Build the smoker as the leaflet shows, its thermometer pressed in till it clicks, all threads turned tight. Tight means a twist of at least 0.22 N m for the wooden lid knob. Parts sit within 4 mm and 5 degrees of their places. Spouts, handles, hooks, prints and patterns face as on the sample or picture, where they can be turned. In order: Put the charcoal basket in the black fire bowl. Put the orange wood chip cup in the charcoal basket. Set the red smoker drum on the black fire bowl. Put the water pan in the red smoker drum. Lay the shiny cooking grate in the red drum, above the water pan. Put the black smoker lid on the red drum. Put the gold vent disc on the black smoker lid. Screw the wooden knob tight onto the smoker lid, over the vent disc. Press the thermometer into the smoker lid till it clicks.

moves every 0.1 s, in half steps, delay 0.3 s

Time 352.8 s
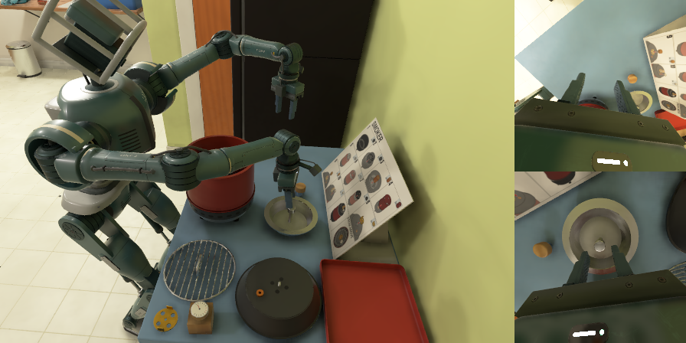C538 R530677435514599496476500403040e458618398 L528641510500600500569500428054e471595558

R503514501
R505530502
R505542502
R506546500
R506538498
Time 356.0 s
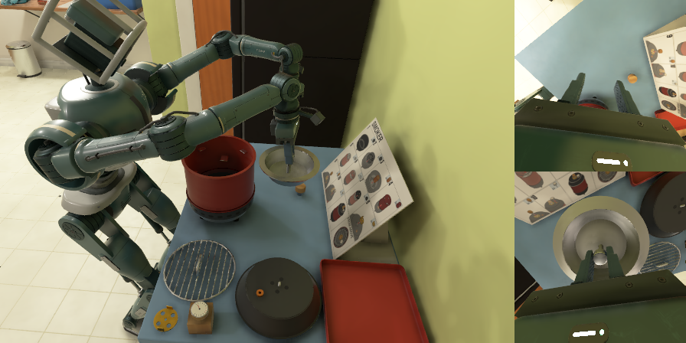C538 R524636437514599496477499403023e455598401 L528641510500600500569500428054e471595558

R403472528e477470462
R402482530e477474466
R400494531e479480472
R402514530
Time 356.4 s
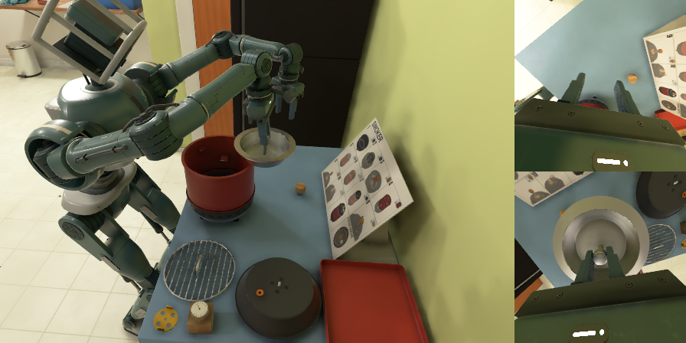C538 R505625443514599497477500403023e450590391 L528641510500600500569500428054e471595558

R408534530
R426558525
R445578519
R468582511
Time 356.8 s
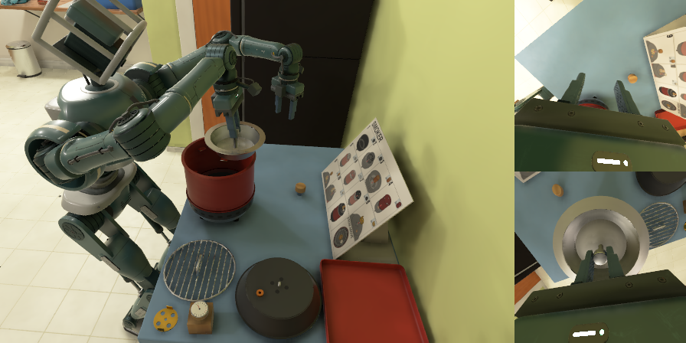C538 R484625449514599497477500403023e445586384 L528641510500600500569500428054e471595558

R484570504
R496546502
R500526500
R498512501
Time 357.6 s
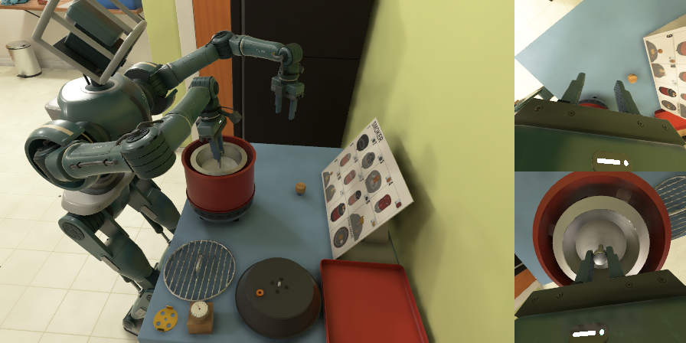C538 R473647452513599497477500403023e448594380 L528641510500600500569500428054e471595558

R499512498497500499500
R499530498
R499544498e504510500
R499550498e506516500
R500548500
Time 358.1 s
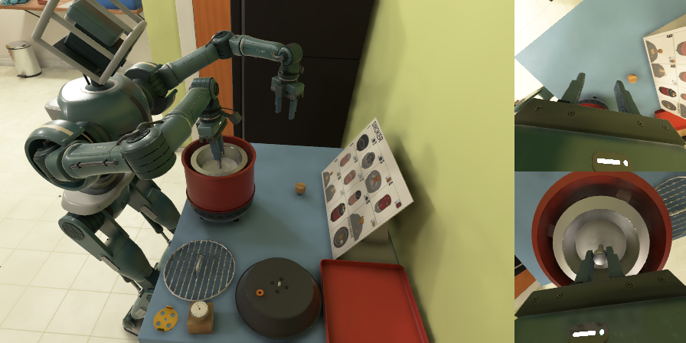C538 R473648452514599496476500403023e448594380 L528641510500600500569500428054e471595558

R500542500 L500500500
R500530500
R498518501
hold
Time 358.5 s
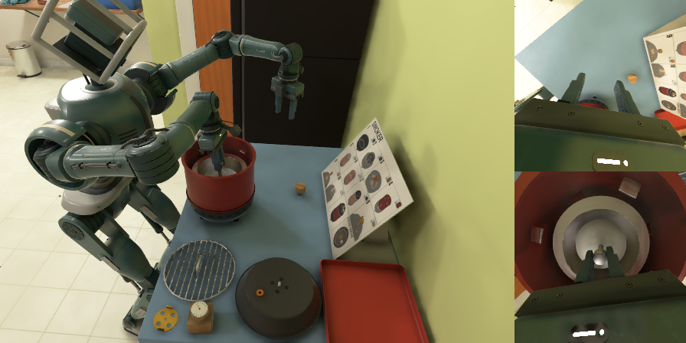C538 R473657452514599496476499403023e449598380 L528641510500600500569500428054e471595558

hold
hold
R500502500498500501513
hold
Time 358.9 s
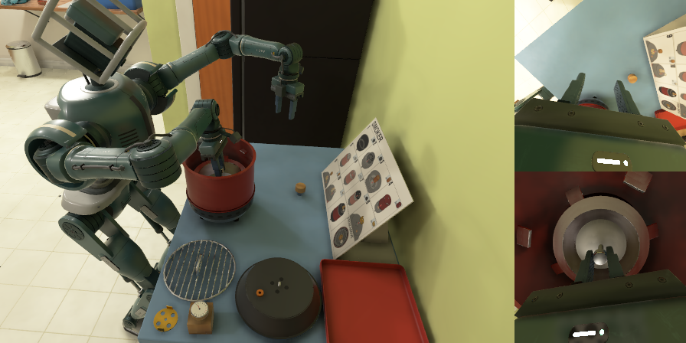C538 R473663452514599496477499403023e450601380 L528641510500600500569500428054e471595558

hold
hold
R499490498
R500472500
R501450497502506499500
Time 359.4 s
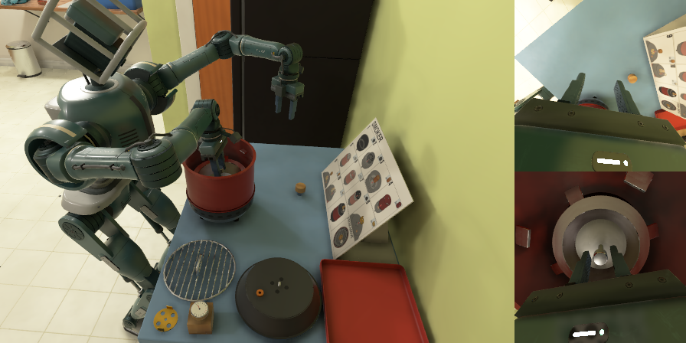C538 R473663452514599495477499403036e450601381 L528641510500600500569500428054e471595558

R500426494503516501500
R495416478503524501500
R493420457503530503500
R489436437503534503500
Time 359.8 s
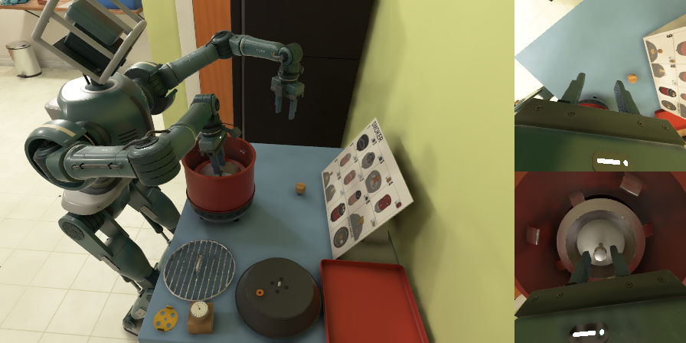C538 R473657452514599495475499403036e449598380 L528641510500600500569500428054e471595558

R487458423503536503500e456482442
R487480417503536501488e452492438
R487494417503536501500e451504436
R487506418503534503500e453512440
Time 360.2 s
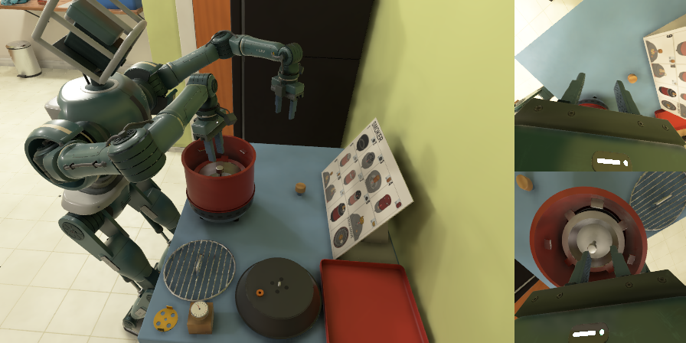C538 R471640443511599495454501411036e443591373 L528641510500600500569500428054e471595558

R487512418502534504500
R486518421502536504500
R487524423503536503500
R489530427503534501500
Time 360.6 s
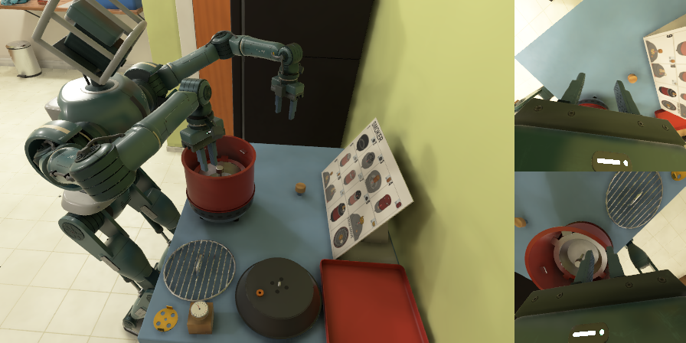C538 R469638427509599495434502425024e432591359 L528641510500600500569500428054e471595558

R488538429503534501500
R490548435503536503500
R490556441503536503500e456528467
R491564447502536504500
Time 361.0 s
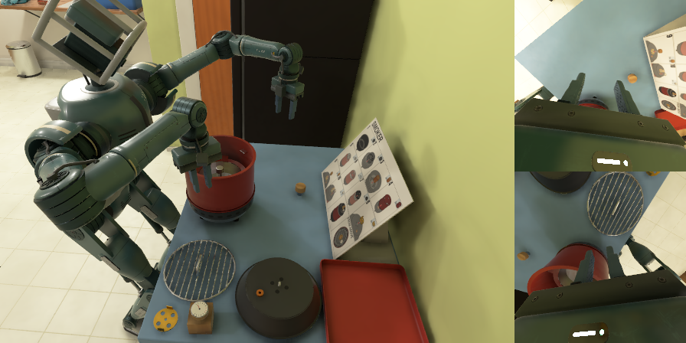C538 R466643408505600496415502447024e421597347 L528641510500600500569500428054e471595558

R492572456501534502500
R494582466503534501500
R495590474503536501500
R497586482503532501500
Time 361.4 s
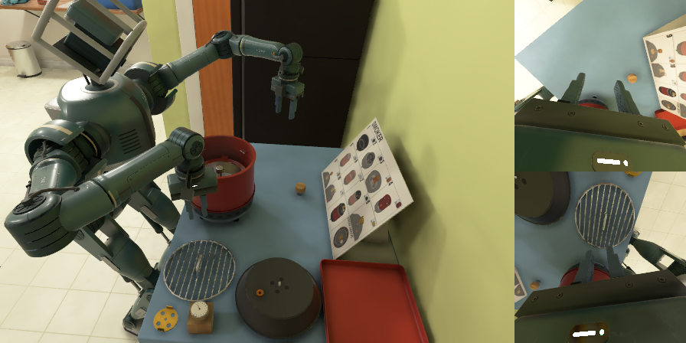C538 R464655394502600497404501473024e412604340 L528641510500600500569500428054e471595558

R499574492503524501500
R498556496501518502500
R499534498500512500500
R500518500e500498500
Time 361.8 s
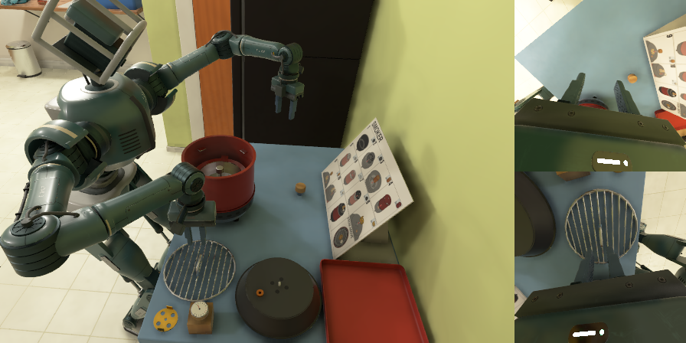C538 R463674388500600499400500498024e408613337 L528641510500600500569500428054e471595558

R500508500500502500500
hold
R500500500
hold
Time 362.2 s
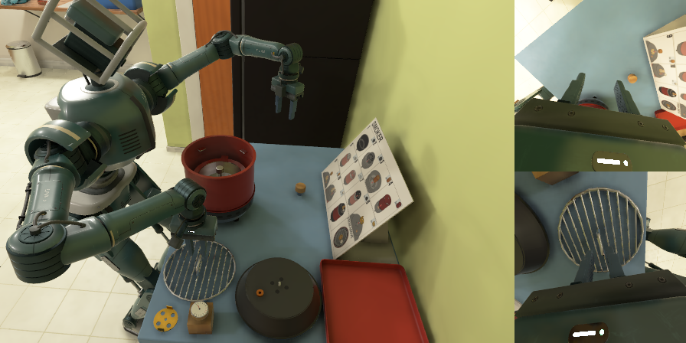C538 R463683388500600499400500508024e409615337 L528641510500600500569500428054e471595558

hold
R499514503502500499500
R497530503
R496542502
R498546501
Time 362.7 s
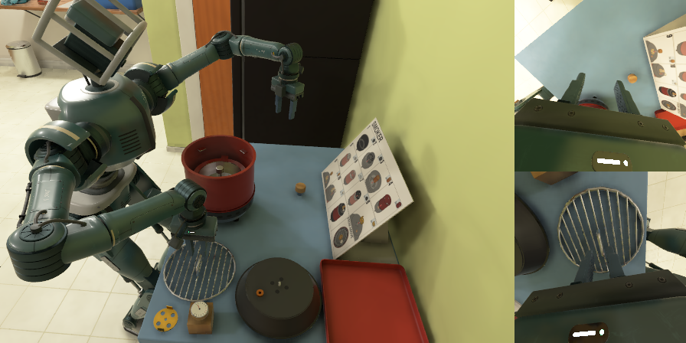C538 R463683388500600499400500509024e409615337 L528641510500600500569500428054e471595558

R500540500
R500526500
R500512500
hold
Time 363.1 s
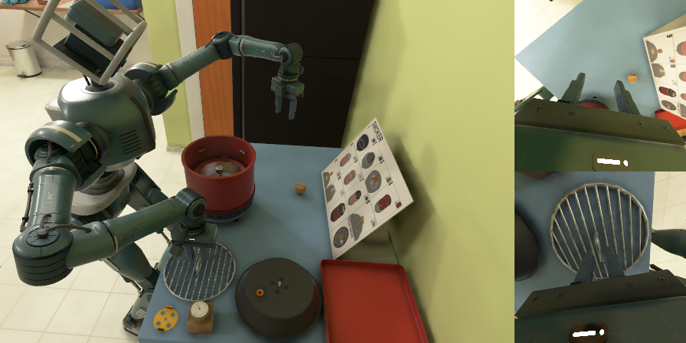C538 R462690388500600500400500509024e410618337 L528641510500600500569500428054e471596558

hold
R500500500500500500476
hold
hold
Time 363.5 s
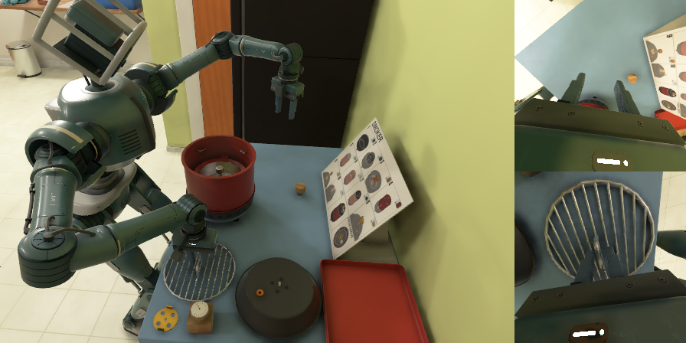C538 R462695388500600500400500509024e410620337 L528641510500600500569500428054e471596558

hold
hold
hold
hold
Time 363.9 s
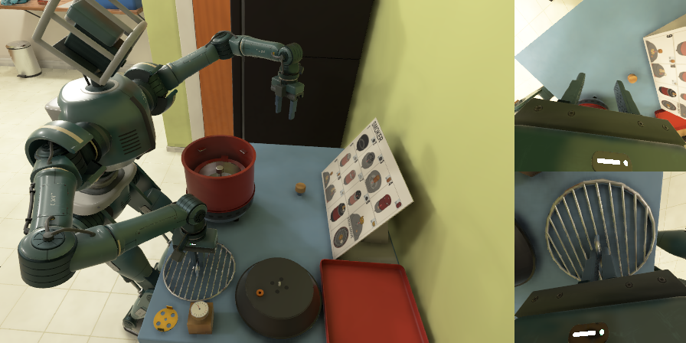C538 R462695388500600500400500509008e410620337 L528641510500600500569500428054e471596558

hold
R498484501
R498462501
R500434500
R502414499
R500400500e486460497
R500396500502498499500e490460502
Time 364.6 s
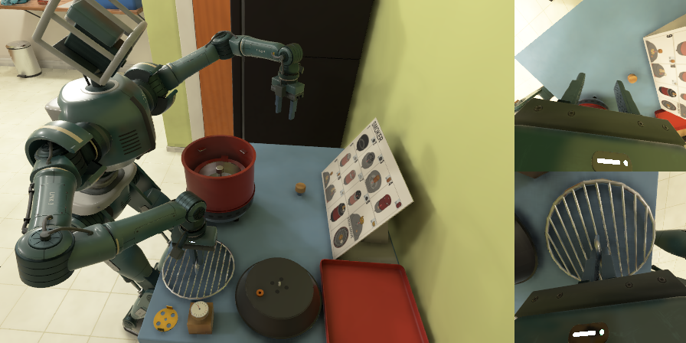C538 R462692388500600500400500509007e410619337 L528641510500600500569500428054e471596558

R501394502e490460502
R501396502500500500500
R500394506
R501396513
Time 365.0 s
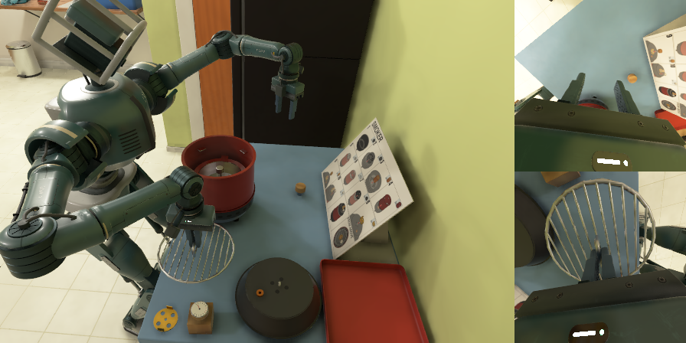C538 R462671388500600500400500508007e407611336 L528641510500600500569500428054e471595558

R505400526
R508404540
R511416556e539446536
R513430573e545444544
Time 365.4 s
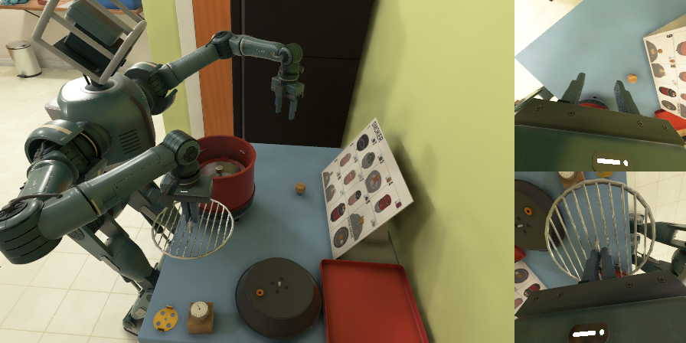C538 R462651389500600500400500508007e407603338 L528641510500600500569500428054e471595558

R515448587e553452554
R517464597500498500500e557460558
R518480601e557466563
R517492603e555468568
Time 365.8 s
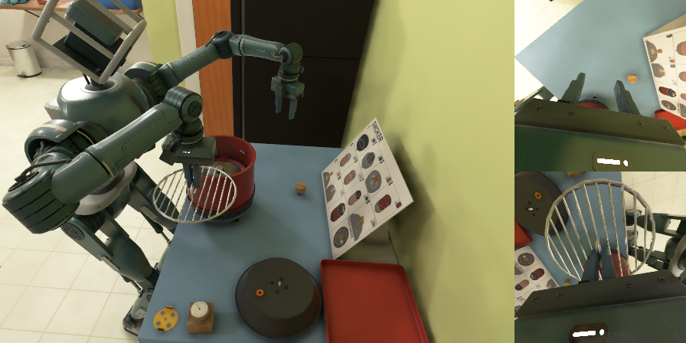C538 R464629401500600500400500508007e416592346 L528641510500600500569500428054e471595558

R517502603
R518506601
R518514601
R516522595
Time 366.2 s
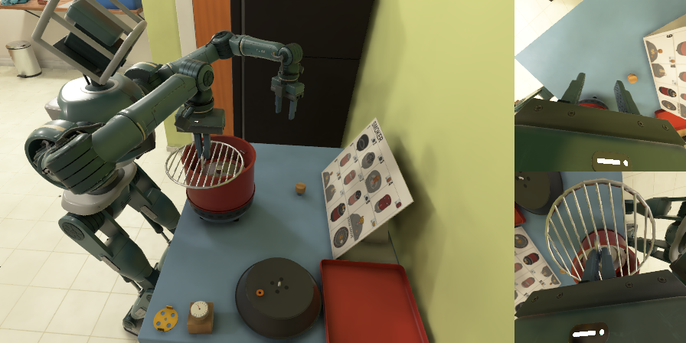C538 R468624423500600500400500507007e428584361 L528641510500600500569500428054e471595558

R512534575
R509542548
R505536522e511506515
R502524506
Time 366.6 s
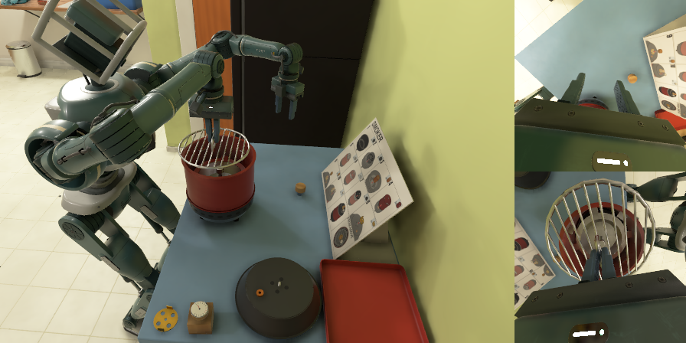C538 R471628446499600500400500507007e439581378 L528641510500600500569500428054e471595558

R500512500
hold
hold
hold
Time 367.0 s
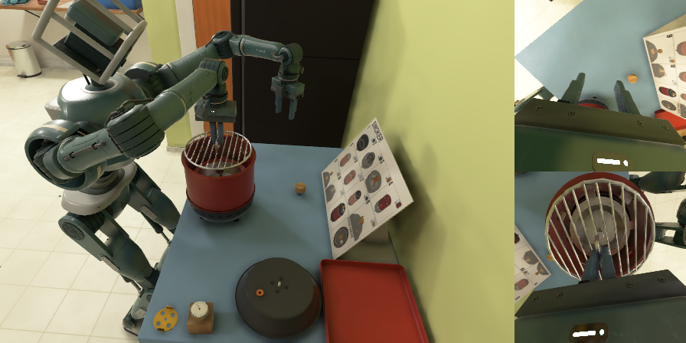C538 R472635452500600500400500507007e443583383 L528641510500600500569500428054e471595558

R501516497
R502534499
R502544499
R500542500
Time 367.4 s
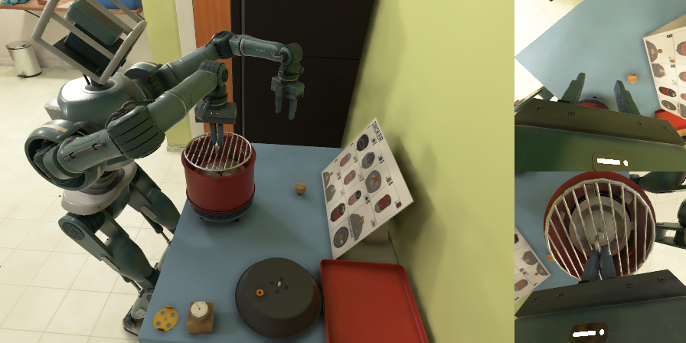C538 R472636452500600500400500507007e443583383 L528641510500600500569500428054e471595558

R500532500
R500522500
hold
hold
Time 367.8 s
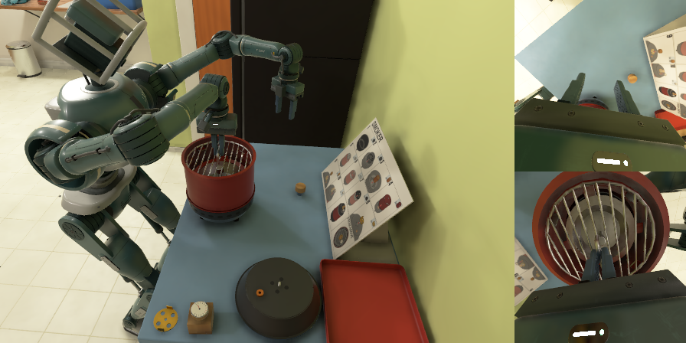C538 R473645452500600500400500507007e445587382 L528641510500600500569500428054e471595558

hold
R500502500500500500513
hold
hold
hold
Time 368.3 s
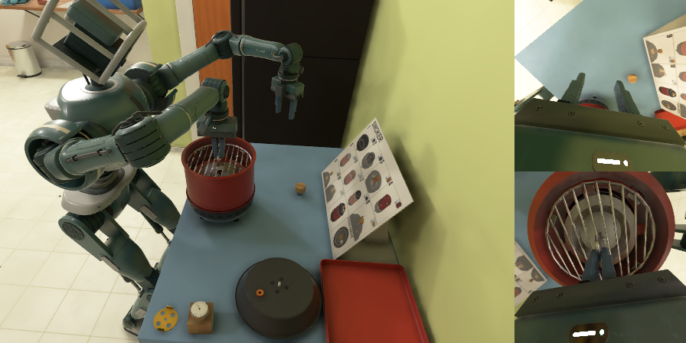C538 R473647452500600500400500507007e446588382 L528641510500600500569500428054e471595558

R500490500
R500472500
R505452491500498500500
R511436476
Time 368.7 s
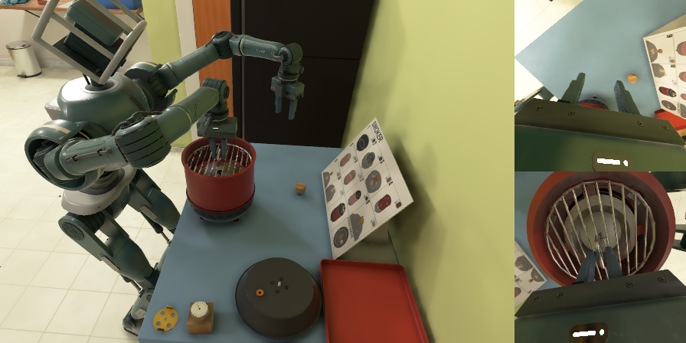C538 R473647452500600500400500507020e446588382 L528641510500600500569500428054e471595558

R523444451500498500500
R536472426500496500500
R545502412500494500500
R549522406500494500500e484524451
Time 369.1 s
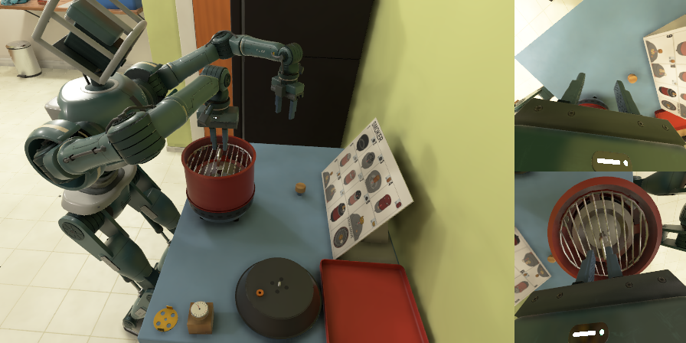C538 R475636448500600500400500506020e443585380 L528641510500600500569500428054e471595558

R546532409e486526456
R545536412500496500500e488530462
R545540412498494501500
R543540412498494501500
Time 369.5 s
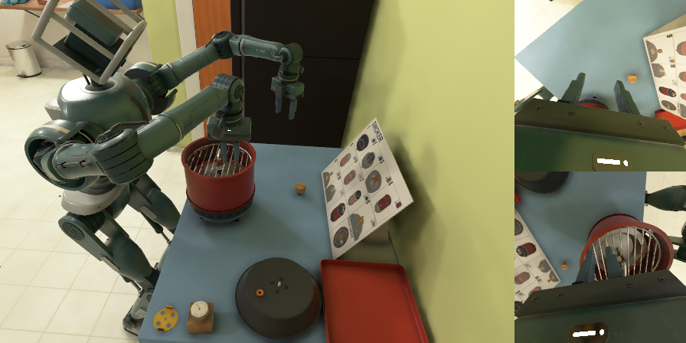C538 R485637429500600501400500502020e440588370 L528641510500600500569500428054e471595558

R543540412500494500500
R546540413499494498500
R546540413499496498500
R544540414500496500500 L500500500
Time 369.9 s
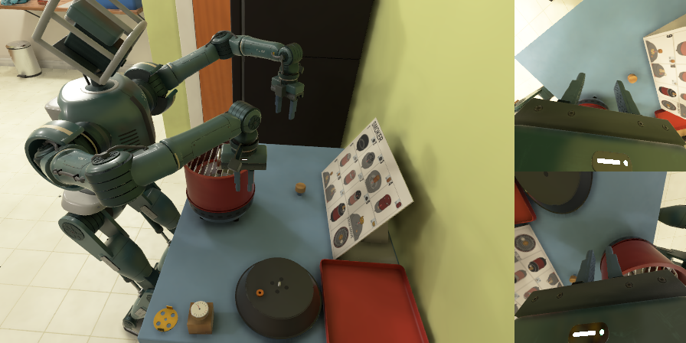C538 R495646410499600501400499498020e437596362 L528641510500600500569500428054e471595558

R544542414500494500500
R544544414497494499500
R543550417497496499500
R541556422499496498500
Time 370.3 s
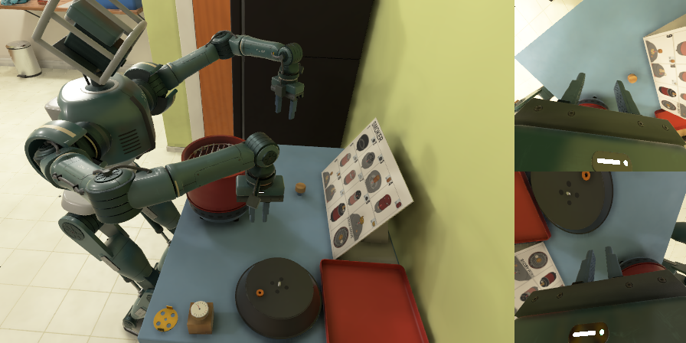C538 R505655391499600501400499494020e437603358 L528641510500600500569500428054e471595558

R535558433499496498500
R528558447500496500500
R519548468
R510532487499498498500
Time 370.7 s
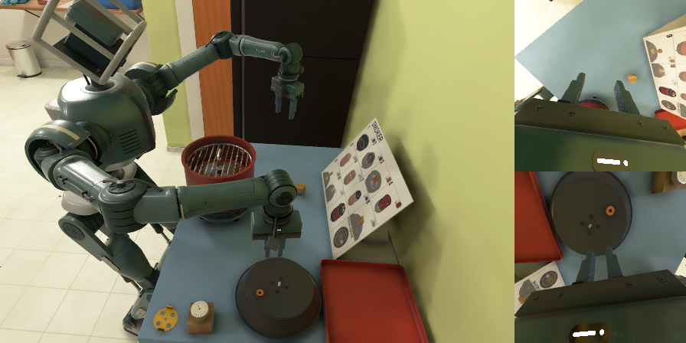C538 R514667373500600501400500491020e439610359 L528641510500600500569500428054e471595558

R503518497
R499510498
hold
hold
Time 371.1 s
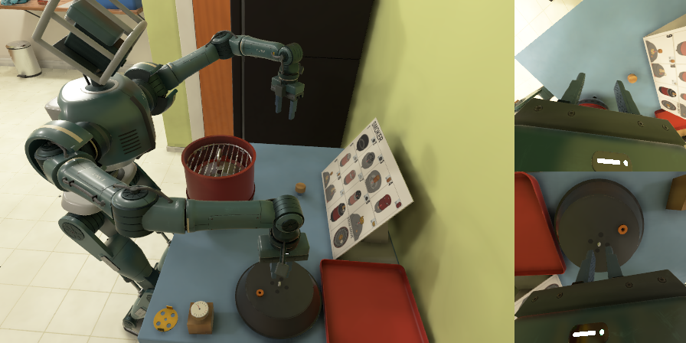C538 R518676367500600501401500489020e442616362 L528641510500600500569500428054e471595558

hold
R502512499
R504524498498500501500
R503536501
R501538502
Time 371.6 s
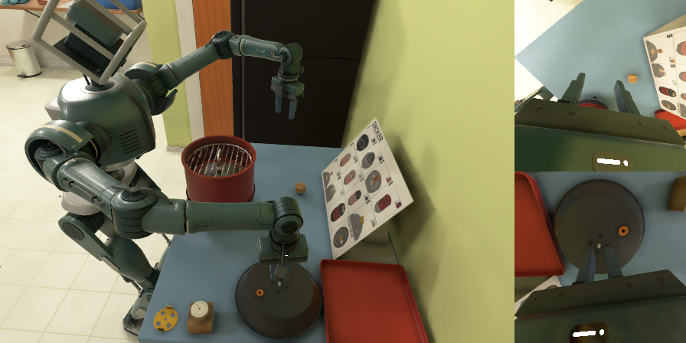C538 R517677367500600500401500489020e442616361 L528641510500600500569500428054e471595558

R500534500
R502522499
R500512500
hold
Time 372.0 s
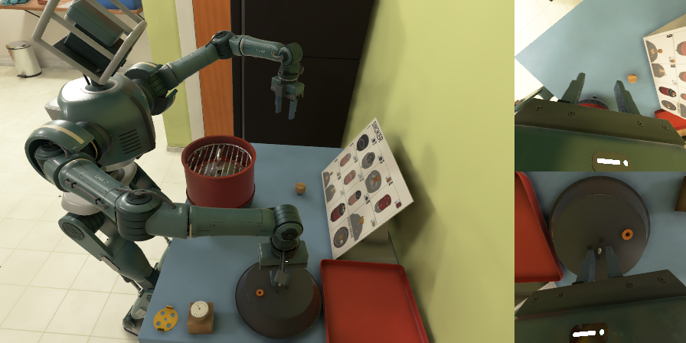C538 R518684367500600500401500489020e443620362 L528641510500600500569500428054e471595558

hold
R500502500500500500480
hold
hold
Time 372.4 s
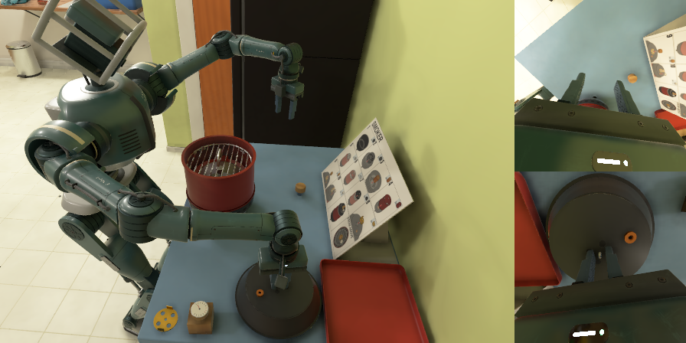C538 R518686367500600500401500489020e443621363 L528641510500600500569500428054e471595558

hold
hold
hold
hold
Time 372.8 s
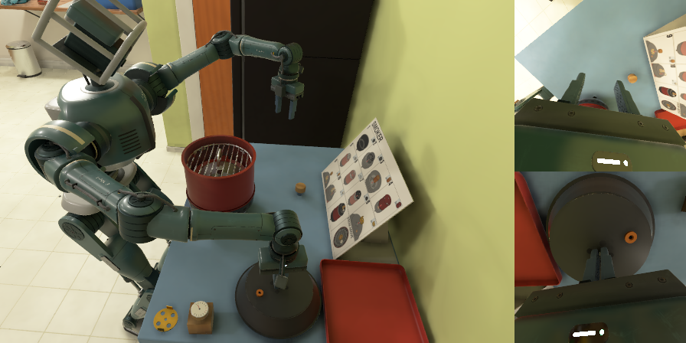C538 R518686367500600500401500489005e443621363 L528641510500600500569500428054e471595558

hold
R500486500
R500466500500496500500
R500432500500490500500e497462499
R501406502500486500500e497450503
R501392502500484500500
R498390505500480500500
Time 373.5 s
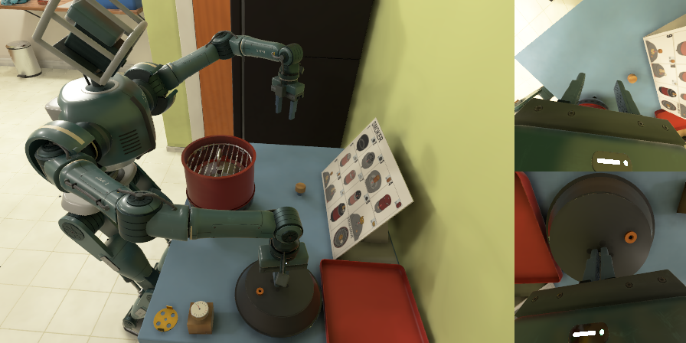C538 R518682367499600500401499487005e443620362 L528641509500600500569500428054e471595558

R493386514499478498500
R488390522500478500500
R481398536502476499500
R474406552502476499500
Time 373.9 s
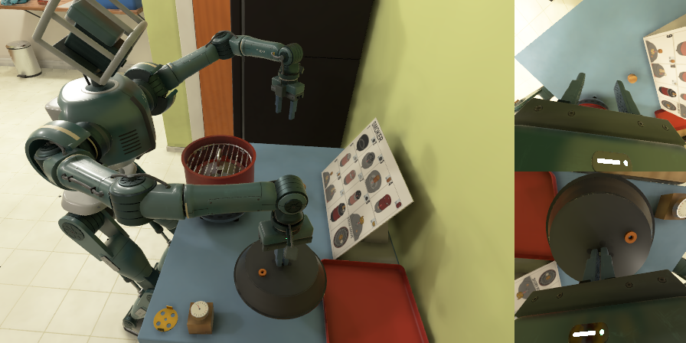C538 R518659367500600499404499473005e443609363 L528641510500600500569500428054e471595558

R466418564500476500500
R462430575500476500500
R457446583500476500500
R453456589500474500500
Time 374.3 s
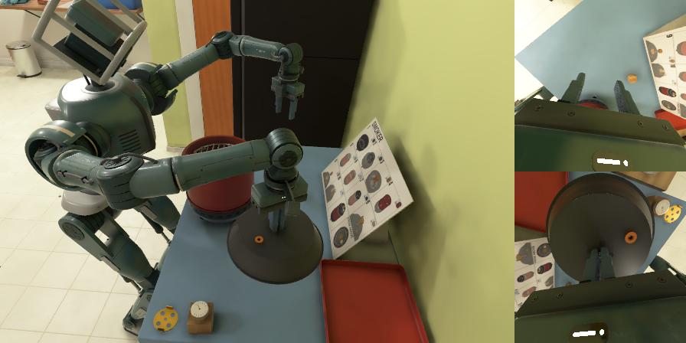C538 R513638376500600500410500456005e440599364 L528641509500600500569500428054e471595558

R452466592500474500500e491474504
R451474594500474500500e495476509
R450478597503474501500e499480513
R450478597503474501500e504480520
